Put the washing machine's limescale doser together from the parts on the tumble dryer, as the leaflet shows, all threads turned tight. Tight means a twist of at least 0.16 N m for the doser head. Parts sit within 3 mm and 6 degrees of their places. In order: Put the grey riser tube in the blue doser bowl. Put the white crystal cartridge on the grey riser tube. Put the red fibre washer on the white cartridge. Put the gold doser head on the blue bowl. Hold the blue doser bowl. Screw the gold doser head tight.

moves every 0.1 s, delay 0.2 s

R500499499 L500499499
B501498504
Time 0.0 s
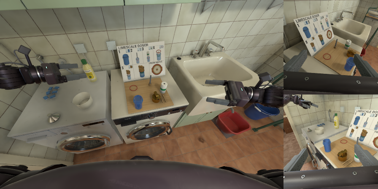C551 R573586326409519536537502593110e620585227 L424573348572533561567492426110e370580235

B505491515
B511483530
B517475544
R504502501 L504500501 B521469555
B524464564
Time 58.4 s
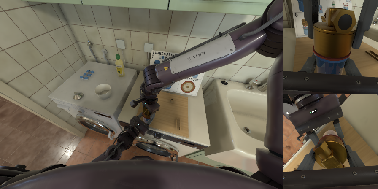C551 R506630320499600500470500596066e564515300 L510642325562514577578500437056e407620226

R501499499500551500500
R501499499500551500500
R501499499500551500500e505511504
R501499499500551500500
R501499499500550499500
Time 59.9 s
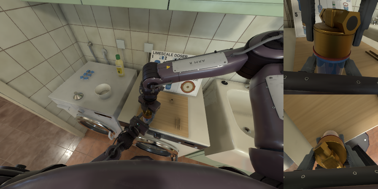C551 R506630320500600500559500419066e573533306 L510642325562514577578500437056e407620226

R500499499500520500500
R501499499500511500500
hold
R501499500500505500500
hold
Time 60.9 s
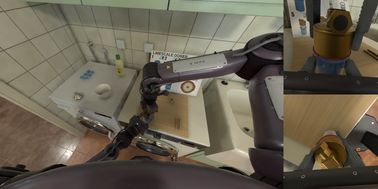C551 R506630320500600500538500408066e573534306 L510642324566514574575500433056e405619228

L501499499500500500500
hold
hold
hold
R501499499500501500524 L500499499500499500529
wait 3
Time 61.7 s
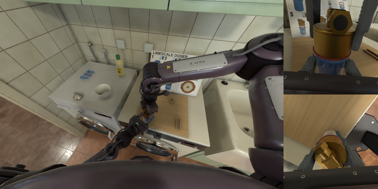C551 R506630320500600500537500407066e574534306 L510642324567515573574500433056e404619228

hold
hold
hold
hold
R500489499e497488497 L494499491500501500500
R500477498e498477493 L486498482500502500500
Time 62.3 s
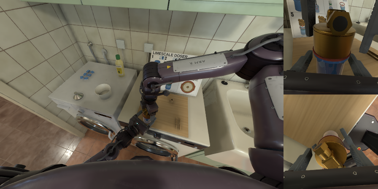C551 R506630320500600500536500407090e574534306 L510642324566514574575500433085e404619228

R500465496501500500500e502474490 L477496473500503500500
R502459493502500501500e507467484 L471494469500504500500
R507463488507500504500e519470479 L467489471501505500500
R510470482512500506500e531481477 L465484474501505500500
R513474479514500508500 L466482477500504500500
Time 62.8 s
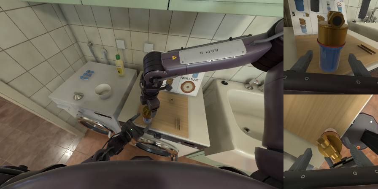C551 R508613318498600505536506407090e578519299 L497639311571515569570500429085e389605223

R513476479513500508500 L468482480500504500500
R510481483510500506500 L475485485501503500500
R506487489507500504500 L483490490501502500500
R503493494 L490495496500501499500
hold
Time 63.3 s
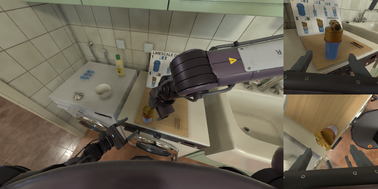C551 R513602309486595526534530411090e593516288 L481631302575515564565500424085e372582226

L500500499500500500500
hold
hold
L501499499
hold
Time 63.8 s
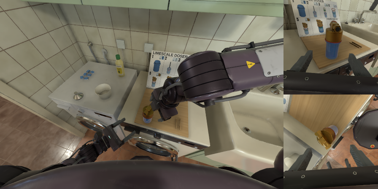C551 R513601308486595527534530411090e594516287 L480631302576514564565500424085e371580227

hold
R501499498
hold
hold
hold
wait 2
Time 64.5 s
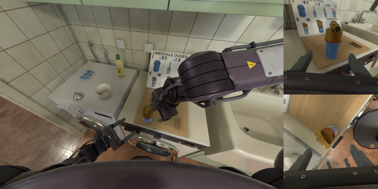C551 R513601308486595527534530411090e594515287 L480631302576514564565500424085e371580227

hold
hold
hold
hold
hold
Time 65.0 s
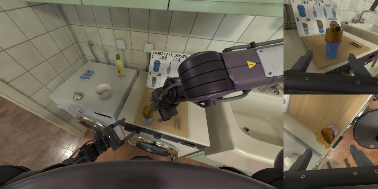C551 R513601308486595527534530411090e594515287 L480631302576514564565500424085e371580227

done
